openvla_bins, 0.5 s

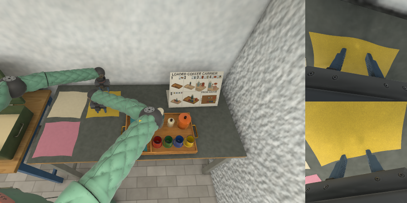R -399 77 1199, -3 57 82, 100 -2 6, 49. L -410 -95 1320, -4 58 82, 100 -2 6, 50. Base. Camera 1902, 3 -58 -82

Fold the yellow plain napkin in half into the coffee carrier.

128 140 145 128 128 128 115 127 140 145 128 128 128 116 128 128 128
